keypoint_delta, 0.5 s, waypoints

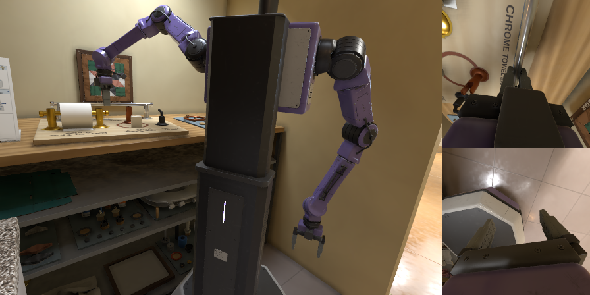R 413 662 841, 0 100 0, 90 0 -43, 94. L -550 129 1137, 0 100 0, -56 0 83, 15. Base. Camera 1082, 2 27 96, 100 -7 0

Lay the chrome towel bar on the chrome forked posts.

R500500500 L501514500508501487491501512 B500500500
